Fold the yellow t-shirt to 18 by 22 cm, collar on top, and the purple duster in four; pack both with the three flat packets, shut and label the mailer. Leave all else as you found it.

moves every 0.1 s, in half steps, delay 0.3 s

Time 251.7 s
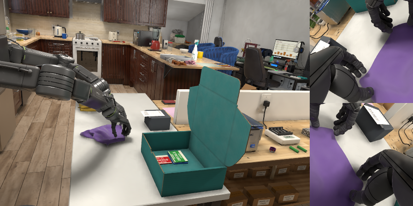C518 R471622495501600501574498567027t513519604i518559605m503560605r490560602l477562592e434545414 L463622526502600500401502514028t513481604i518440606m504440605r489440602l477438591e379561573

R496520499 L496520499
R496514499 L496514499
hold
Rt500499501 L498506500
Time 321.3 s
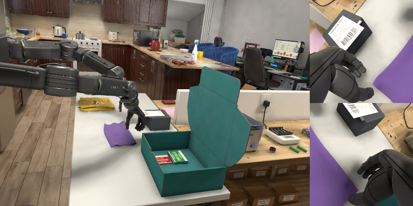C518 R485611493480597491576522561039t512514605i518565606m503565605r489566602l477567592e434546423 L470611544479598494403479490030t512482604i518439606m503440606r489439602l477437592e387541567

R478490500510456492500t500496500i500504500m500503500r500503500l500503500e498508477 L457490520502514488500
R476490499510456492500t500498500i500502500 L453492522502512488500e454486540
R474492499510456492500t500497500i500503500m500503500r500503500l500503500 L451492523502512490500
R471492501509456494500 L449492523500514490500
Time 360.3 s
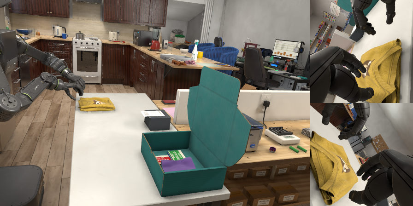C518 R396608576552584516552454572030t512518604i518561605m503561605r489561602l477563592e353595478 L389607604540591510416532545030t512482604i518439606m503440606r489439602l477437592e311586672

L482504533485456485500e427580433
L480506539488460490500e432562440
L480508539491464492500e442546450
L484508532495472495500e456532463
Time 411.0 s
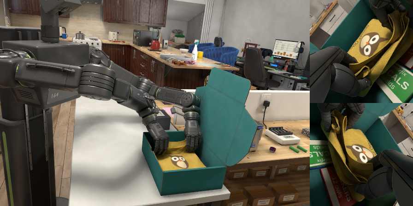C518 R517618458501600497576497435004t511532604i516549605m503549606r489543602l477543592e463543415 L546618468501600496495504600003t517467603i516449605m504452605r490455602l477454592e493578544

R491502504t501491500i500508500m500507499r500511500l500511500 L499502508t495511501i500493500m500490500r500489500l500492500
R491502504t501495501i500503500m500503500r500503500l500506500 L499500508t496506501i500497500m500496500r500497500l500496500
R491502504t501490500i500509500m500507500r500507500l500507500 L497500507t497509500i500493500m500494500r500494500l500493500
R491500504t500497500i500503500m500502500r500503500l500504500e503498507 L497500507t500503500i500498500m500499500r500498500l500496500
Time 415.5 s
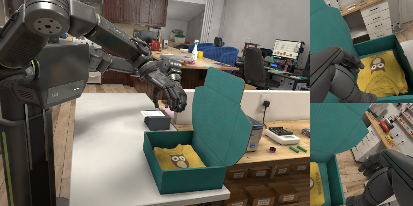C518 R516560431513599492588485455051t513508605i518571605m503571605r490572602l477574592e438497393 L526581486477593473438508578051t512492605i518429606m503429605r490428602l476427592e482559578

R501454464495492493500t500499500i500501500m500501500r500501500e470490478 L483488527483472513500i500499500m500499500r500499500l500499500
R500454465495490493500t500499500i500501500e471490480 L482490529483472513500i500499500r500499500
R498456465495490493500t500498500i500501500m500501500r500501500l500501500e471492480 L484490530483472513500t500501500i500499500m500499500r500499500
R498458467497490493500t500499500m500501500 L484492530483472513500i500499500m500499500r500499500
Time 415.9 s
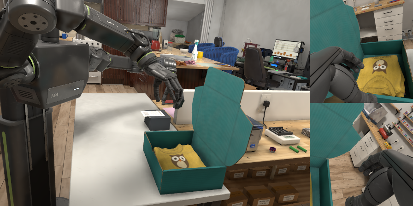C518 R517552425518598491590480461053t513507605i518572605m503572605r490573602l477575592e432495387 L523578491476588459424509565053t512494605i518428606m503428605r490427602l477426592e474553586

R498460467497490493500t500499500i500501500m500501500r500501500l500501500 L485492528483472513500t500502500i500499500m500499500r500499500l500499500
R498462469495490493500t500499500m500501500r500501500 L485492528484472511500m500499500
R497464471495490493500i500501500m500501500r500501500l500501500 L485494528486472512500i500499500m500499500r500499500l500498499
R497466473495490495500t500499500r500501500 L484494530486474512500m500499500
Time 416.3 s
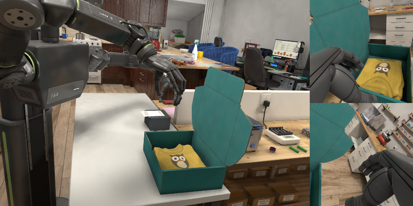C518 R517545420521597489591476466055t513505605i518573605m503573605r490573602l477575592e428494385 L521577495477583449415509553055t512494605i518427606m503427605r489426602l477425592e468548591

R497468475495490495500t500499500i500501500m500501500r500501500l500502499 L484496530483474513500i500499500m500499500r500499500
R498470477495490493500t500499500r500501500 L485496528483472513500t500501500i500499500m500499500r500499500
R498472479495490493500t500499500i500501500m500501500r500501500 L485496528483472513500i500499500m500499500r500499500l500501500
R497476481497492493500t500499500 L487498526486474512500
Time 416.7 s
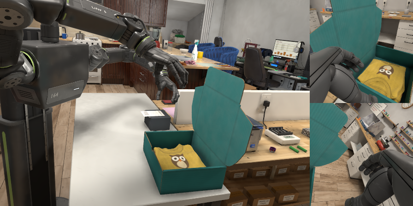C518 R518539415526596488592472472057t512505605i518574605m503574605r490575602l477576591e423494381 L519576500481575437407507536057t512496605i518426606m503426605r489425602l477424591e459539596

R495480483497492495500 L487498524488478510500l500501501
R496486487497494495500 L490498519490482508500
R496490491 L492500513493486507500
R497494495 L495500507l500499500
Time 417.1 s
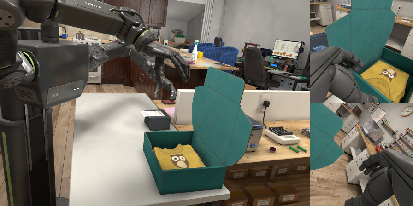C518 R518535412529595487592468478058t512504605i518575605m503575605r490575602l477577591e421495379 L518575504486569429403503522058t512496605i518425606m503425605r489425602l477424591e454533598

L495500503498496502500
hold
hold
hold
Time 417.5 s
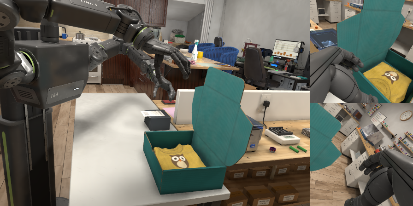C518 R518533410531594487592466480059t512504605i518575605m503575605r490576602l477577591e419495377 L517575506490565424401500513059t512496605i518425606m503425605r489425602l477424591e451529598

hold
B499494506
B499485518
B498474531
B498463541
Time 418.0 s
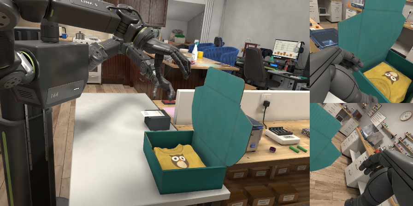C518 R518533410532594487592466480059t512504605i518575605m503575605r490576602l477577591e419495377 L517575506490564424401500513059t512496605i518425606m503425605r489425602l477424591e451529598

L495496493 B498454551
B498447560
B498441567
B498437571
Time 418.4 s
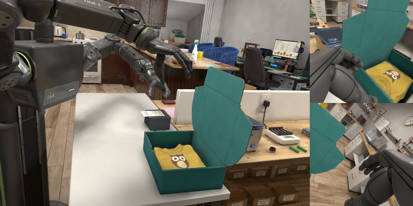C518 R519533412532594489593466488059t512504605i518575605m503575605r490576602l477577591e423495370 L510575508496564423400500504059t512496605i518425606m503425605r489425602l477424591e436529593

B498435574
B499435575
B499436573
B498440568
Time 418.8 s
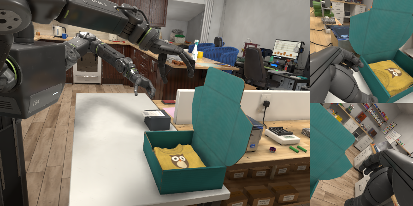C518 R521533415534594496594466507059t512504605i518575605m503575605r490576602l477577591e436495355 L493575507512564424401500484059t512496605i518425606m503425605r489425602l477424591e404530576

B498445562
B498452555
B498461546
B498470534
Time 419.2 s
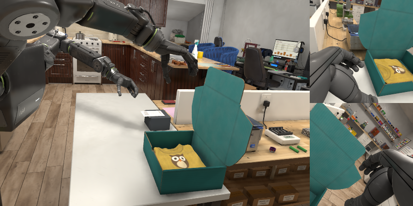C518 R523533419534594504590466528059t512504605i518575605m503575605r490576602l477577591e454495343 L475575502528564429407500463059t512496605i518425606m503425605r489425602l477424591e373530551

R497498504 B499480522
B500491510
hold
hold
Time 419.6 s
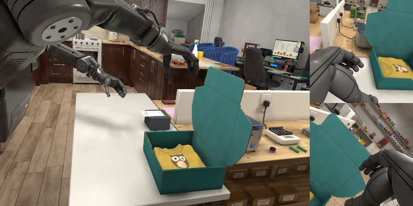C518 R524533421533594509585466540059t512504605i518575605m503575605r490576602l477577591e466495336 L465575497538565434414500450059t512496605i518425606m503425605r489425602l477424591e356530531

hold
hold
hold
hold
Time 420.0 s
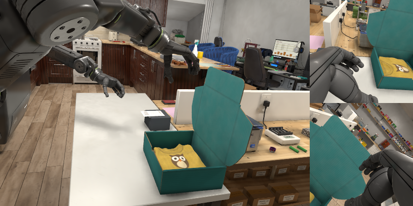C518 R524533423533594509584466542059t512504605i518575605m503575605r490576602l477577591e468495336 L464575498539564434414500448059t512496605i518425606m503425605r489425602l477424591e355529528

hold
hold
R507496503502502498500
R521494510503504496500
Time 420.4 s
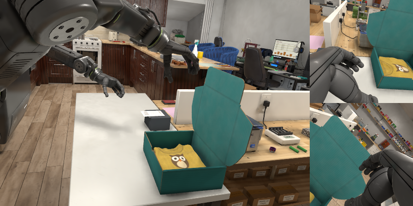C518 R524533422533594509584466542059t512504605i518575605m503575605r490576602l477577591e468495335 L464575497539564434414500448059t512496605i518425606m503425605r489425602l477424591e355529528

R539490522505508495500
R553488530505510495500l500499501
R561488534507512493500l500498501
R564490537507514493500r500499500l500499501e519508561
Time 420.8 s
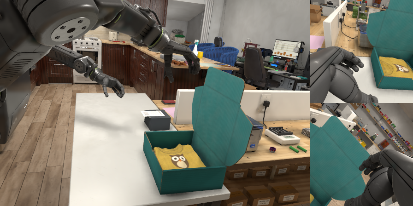C518 R526532423533594510584466541059t512504605i518575605m503575605r490576602l477577591e468495336 L463575497539564434414500448059t512496605i518425606m503425605r489425602l477424591e355529528

R564490537508514491500t500505500i500497500m500498500e516508564
R564492537508514491500t500501500i500499500m500499500e516512566
R564494537508512491500t500507500i500496500m500498500e518518566
R567496535508512491500t500499500i499500500m500500501r500498500l500499500e518522568
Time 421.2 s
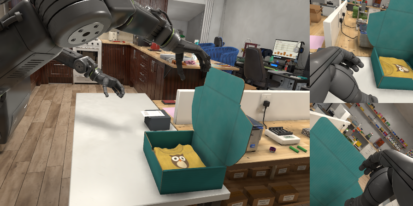C518 R537531430537592510586462534059t512504605i518575605m503575605r490575602l477576591e472497347 L464575497539564434414500448059t512496605i518425606m503425605r489425602l477424591e355529528

R568498537507510493500t500505500i500497500m500498500
R570498538505508493500t500499500i500499500m500497500r500497500l500499500
R570500540t500505500i500497500m500498500
R570504540t500501500m500498500r500498500
